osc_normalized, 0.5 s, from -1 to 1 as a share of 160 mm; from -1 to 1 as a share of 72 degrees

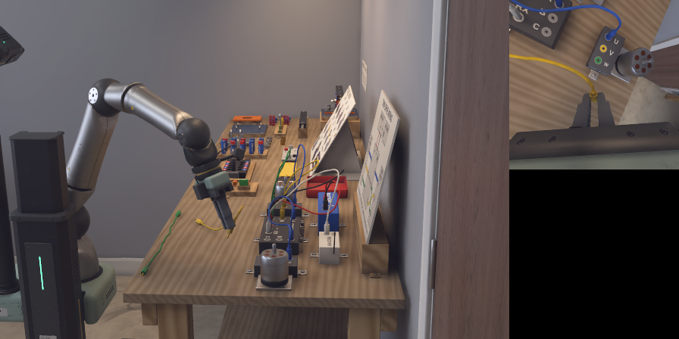R -240 -491 117, -13 -35 -93, -83 -48 30, 10. Base. Camera -1801 -705 670, 96 9 -26, 9 -100 -2

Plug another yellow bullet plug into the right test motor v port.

[0.013, -0.483, -0.109, -0.253, -0.253, -0.246, 0.99, 0.000, 0.000, 0.000]
